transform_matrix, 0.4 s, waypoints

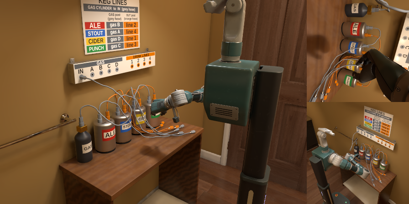R 450 -169 222, 35 -69 -64, 87 48 -4, 13, tips 15 27 124, 15 67 126, 7 44 74, -10 40 66, -21 39 59. Base. Camera -152 961 727, 46 -83 -32, -87 -49 1
matrix: -0.332 0.874 0.353 0.450 0.544 0.484 -0.686 -0.169 -0.771 -0.036 -0.636 0.222; gripper: 0.013; thumb: 0.015 0.027 0.124; index: 0.015 0.067 0.126; middle: 0.007 0.044 0.074; ring: -0.010 0.040 0.066; little: -0.021 0.039 0.059
base: 0.000 0.000 0.000

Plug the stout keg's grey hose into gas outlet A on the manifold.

matrix: -0.134 0.991 0.008 0.384 0.657 0.095 -0.748 -0.305 -0.742 -0.094 -0.664 0.177; middle: 0.006 0.044 0.074; ring: -0.010 0.041 0.066
